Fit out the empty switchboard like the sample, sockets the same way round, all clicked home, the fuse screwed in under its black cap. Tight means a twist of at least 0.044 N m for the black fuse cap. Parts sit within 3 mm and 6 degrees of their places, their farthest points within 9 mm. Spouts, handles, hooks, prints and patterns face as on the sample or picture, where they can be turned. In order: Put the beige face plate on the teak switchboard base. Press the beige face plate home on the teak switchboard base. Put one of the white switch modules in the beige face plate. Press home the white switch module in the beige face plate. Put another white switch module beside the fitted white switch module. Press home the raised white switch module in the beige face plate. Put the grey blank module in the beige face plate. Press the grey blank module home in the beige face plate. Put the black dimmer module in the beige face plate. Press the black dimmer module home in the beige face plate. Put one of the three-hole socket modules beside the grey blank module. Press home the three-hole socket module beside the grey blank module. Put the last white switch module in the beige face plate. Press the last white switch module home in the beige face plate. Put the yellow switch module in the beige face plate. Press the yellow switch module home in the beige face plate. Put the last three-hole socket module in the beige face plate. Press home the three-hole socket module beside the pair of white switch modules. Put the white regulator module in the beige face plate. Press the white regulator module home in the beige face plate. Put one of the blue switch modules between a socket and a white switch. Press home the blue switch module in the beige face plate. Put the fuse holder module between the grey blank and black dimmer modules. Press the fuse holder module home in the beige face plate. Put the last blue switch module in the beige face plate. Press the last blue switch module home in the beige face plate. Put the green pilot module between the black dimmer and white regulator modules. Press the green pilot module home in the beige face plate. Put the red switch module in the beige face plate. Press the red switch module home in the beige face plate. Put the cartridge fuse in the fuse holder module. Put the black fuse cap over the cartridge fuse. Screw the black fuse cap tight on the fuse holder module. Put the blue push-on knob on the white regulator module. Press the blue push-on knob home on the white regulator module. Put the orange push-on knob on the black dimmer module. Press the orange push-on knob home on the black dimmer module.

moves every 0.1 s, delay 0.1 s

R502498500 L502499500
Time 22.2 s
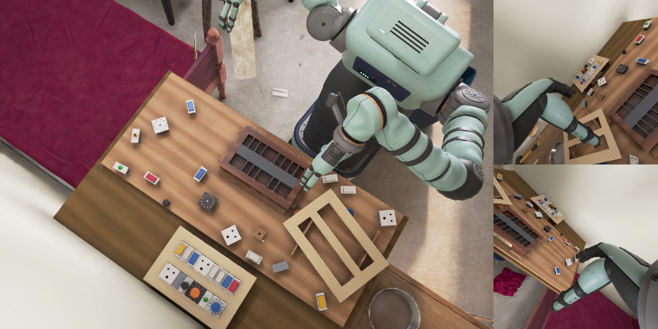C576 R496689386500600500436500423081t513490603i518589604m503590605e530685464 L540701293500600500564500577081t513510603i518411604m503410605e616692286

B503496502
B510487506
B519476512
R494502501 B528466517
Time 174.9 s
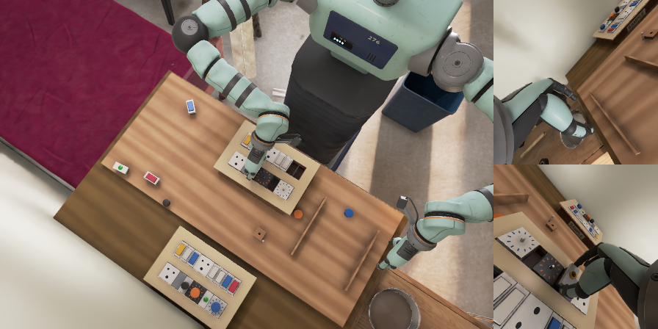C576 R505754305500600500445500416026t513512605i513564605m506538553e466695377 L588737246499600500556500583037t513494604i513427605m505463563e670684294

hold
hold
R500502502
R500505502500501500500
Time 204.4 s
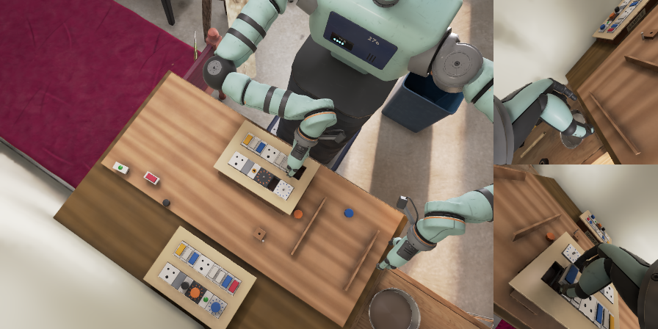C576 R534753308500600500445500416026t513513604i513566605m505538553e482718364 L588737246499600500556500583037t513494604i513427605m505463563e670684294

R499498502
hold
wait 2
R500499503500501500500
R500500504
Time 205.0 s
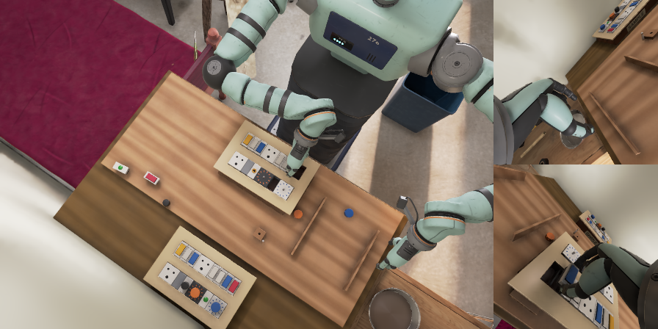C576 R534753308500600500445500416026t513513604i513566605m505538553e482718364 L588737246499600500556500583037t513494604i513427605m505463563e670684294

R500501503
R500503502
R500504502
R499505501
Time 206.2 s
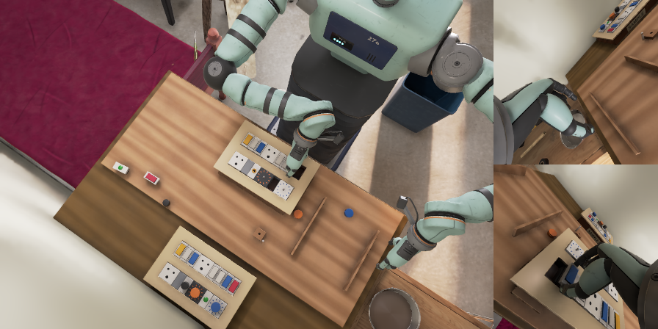C576 R534757308500600500445500417026t513513604i513566605m505538553e482720365 L588737246499600500556500583037t513494604i513427605m505463563e670684294

R500505501t500510499i500490499
Rt500503500i500497500
Rt500499500i500501500
Rt500499500
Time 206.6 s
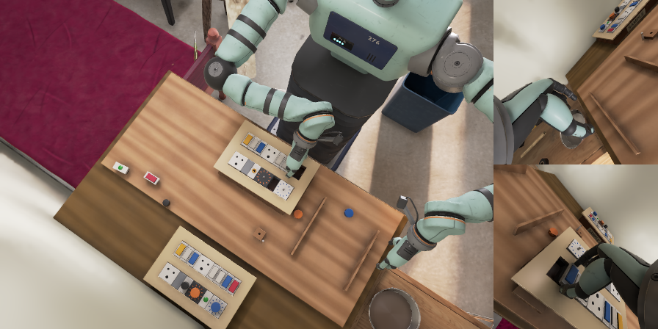C576 R534759308500600500445500417027t513512604i512567605m505538553e482721365 L588737246499600500556500583037t513494604i513427605m505463563e670684294

Rt500498500i500502500
Rt500498500i500502500
Rt500494500i500506500m500500501
Ri500507500m500499505
R500497501m500500505
R500490501i500501500m500500505
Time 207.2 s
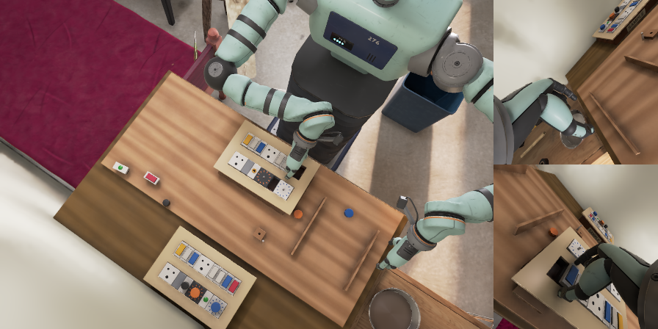C576 R534759308500600500445500417036t513507604i512574605m505537556e482722365 L588737246499600500556500583037t513494604i513427605m505463563e670684294

R500485501t500504500i500497500m500500506
R499488501t500510500i500491500
Rt500512500i500488500
R500497502t500511500i500488500
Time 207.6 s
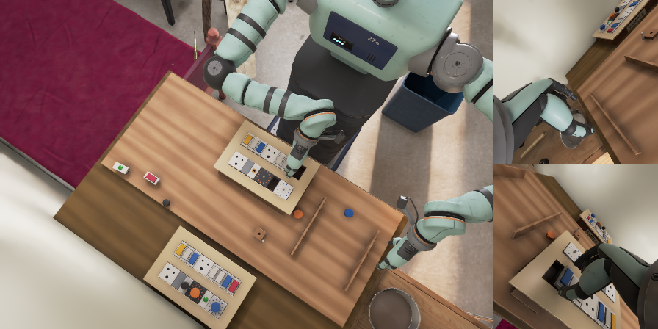C576 R534755308500600500445500417028t513512604i512568605m505537562e482719364 L588737246499600500556501583037t513494604i513427605m505463563e670684294

Rt500509500i500488500
Rt500509500i501488500
Rt500509500i500494500
Rt500503500i500495500
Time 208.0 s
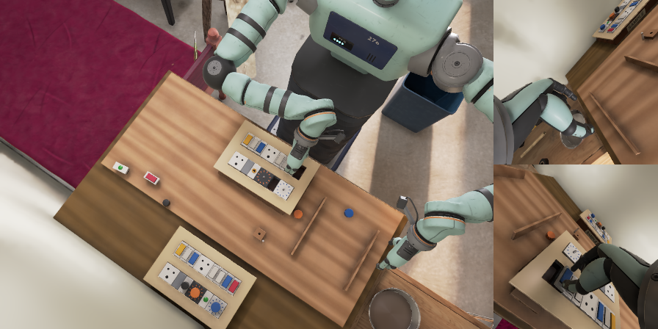C576 R534754308500600500445500417009t513523604i513554606m505537563e482718364 L588737246499600500556500583037t513494604i513427605m505463563e670684294

Rt500503500i500497500
Rt500502499i500495499m500500499
Rt500507498i501492497m500500498
Rt500501500i500499500m500499500
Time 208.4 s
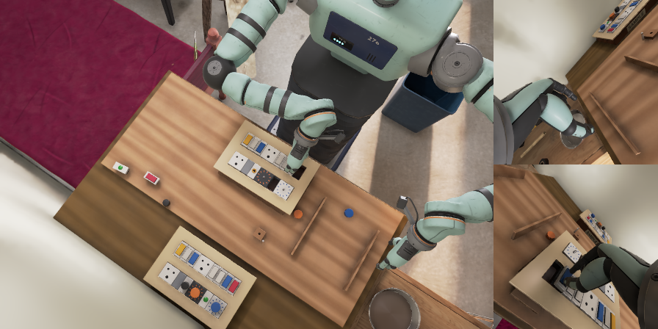C576 R534754308500600500445500417002t513528604i513549605m505537562e482718364 L588737246499600500556500583037t513494604i513427605m505463563e670684294

Rt500503499i500497499m500500499
Rt501506498i501494498m500500498
Rt500499501i500503501m500500501
Ri499506502
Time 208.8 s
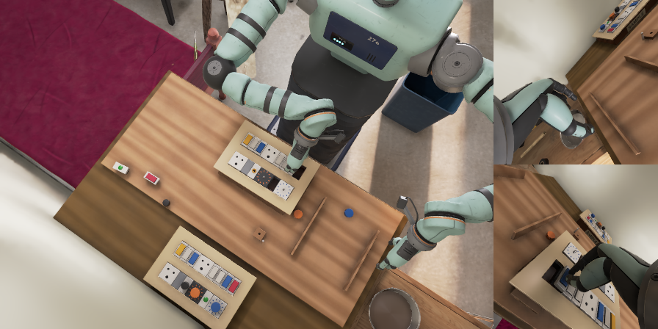C576 R534754308500600500445500417000t513533603i514544603m505537560e482718364 L588737246499600500556500583037t513494604i513427605m505463563e670684294

hold
R500500502
R500502502
R500504502
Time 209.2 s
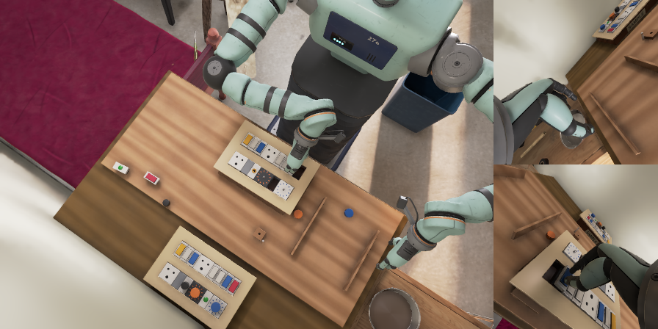C576 R534755308500600500445500417002t513529605i513550606m505536563e482718364 L588737246499600500556500583037t513494604i513427605m505463563e670684294

R500506502
R500507502
R500509502t500499500
R500509502
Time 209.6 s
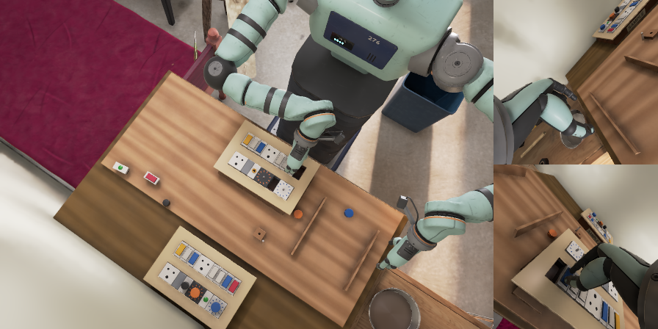C576 R534757308500600500445500417001t513529605i513550605m505536563e482720365 L588737246499600500556501583037t513494604i513427605m505463563e670684294

R500512502i500501500
hold
R499512502
hold
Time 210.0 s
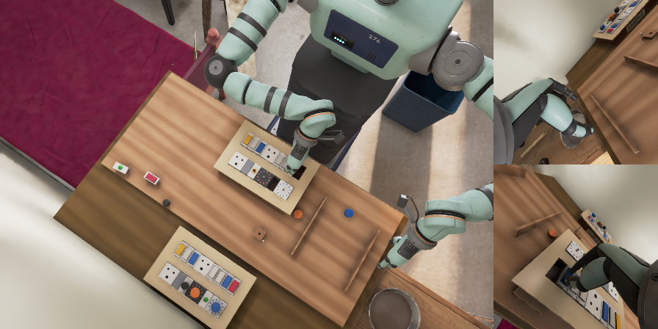C576 R534757308500600499445499417002t513529604i513550605m505536563e482721365 L588736246499600500556501583037t513494604i513427605m505463563e669684294

hold
R498500502500500500500t500502500i500498500m500500499
R495490502500501500500t500496501i500504501
R487487501499504499500t499484501i499516501e493496504
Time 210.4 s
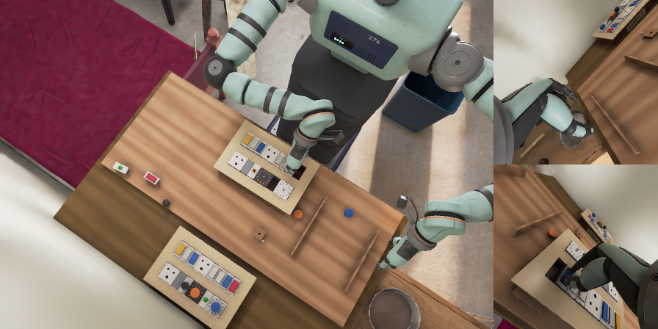C576 R534757308500600499444499417001t513529604i513549605m505536562e482721365 L588737246500600500556500583037t513494604i513427605m505463563e669684294

R479489503498506498500t500477500i500523500
R469494504498508498500t500480499i500519499
R459497504497511497500m500500501
R452499503496514496500
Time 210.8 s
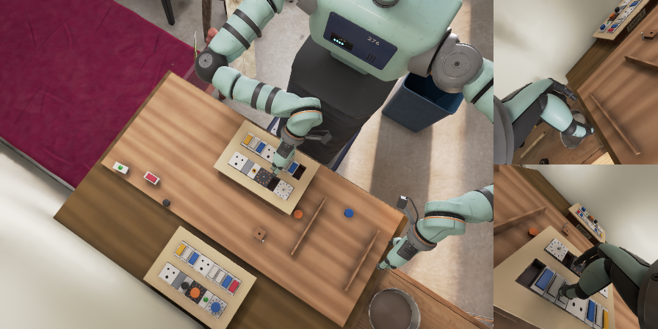C576 R523753308503600496436499423034t513508605i513572605m505536562e476719369 L588736246499600500556501583037t513494604i513427605m505463563e670684294

R448499502496516496500t500498500
R447499502495517496500
R446499503494518496500
R447499504494518497500
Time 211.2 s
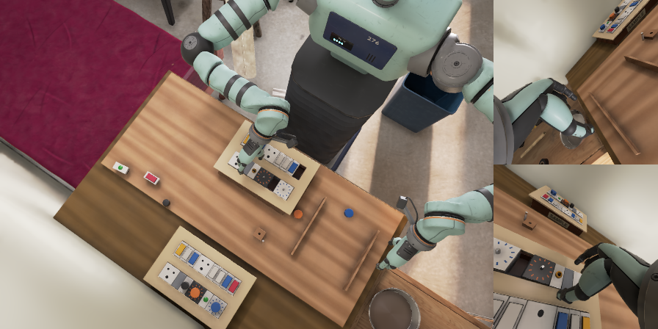C576 R500754309508599488419500441038t513504604i513574605m505536563e467719382 L588737246499600500556500583037t513494604i513427605m505463563e670684294

R448499504494518497500
R447499503494518497500
R447499503494517498500
R448499503494517499500
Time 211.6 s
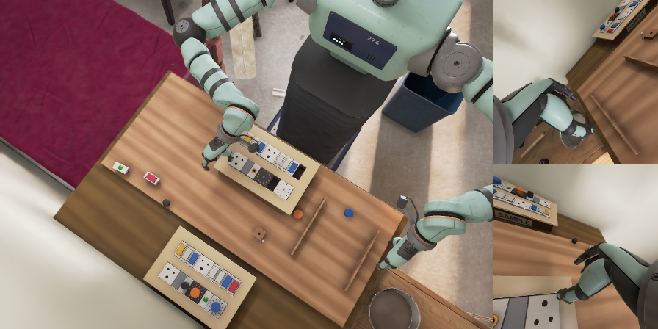C576 R476753309509597477406500465038t513504604i513574605m505536563e461719393 L588737246499600500556501583037t513494604i513427605m505463563e670684294

R448499503493518499500
R448500503493518499500
R449499503493518500500
R449499503493518500500
